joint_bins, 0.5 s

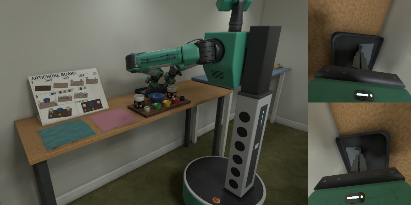R joints 75 20 -99 93 39 -71 -3, 670 -26 45, 58 0 -82, -82 1 -58, 2. L joints 78 38 -104 102 39 -62 -8, 668 166 43, 58 0 -82, 82 0 58, 2. Torso joints 641. Base. Camera -587 1143 523, 72 -60 -35, -64 -77 -1

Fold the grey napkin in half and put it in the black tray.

124 129 126 133 122 126 134 7 123 130 127 133 121 127 134 0 128 128 128 128
